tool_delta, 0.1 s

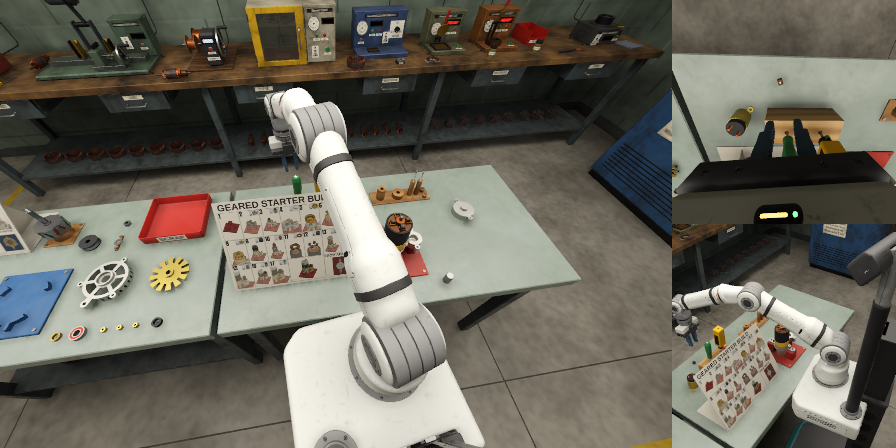R -166 612 726, 5 99 -11, 97 -2 26, 27. Base. Head -15 53. Camera 782, 0 80 60, 100 0 0

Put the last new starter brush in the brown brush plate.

R532497552500499480500 B500500500 E500500
